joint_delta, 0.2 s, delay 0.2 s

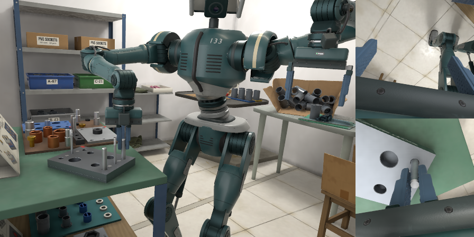R joints 82 28 -96 99 -99 81 26, 439 -81 74, 0 0 -100, -72 69 0, 13. L joints 29 115 -21 122 114 -88 21, 293 425 279, 0 0 -100, 0 -100 0, 110. Torso joints 380. Base. Camera 1037 505 361, -82 -53 -22, -55 83 5

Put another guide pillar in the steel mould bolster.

R498500499500498498500511 L500500500500500500500500 B500500500
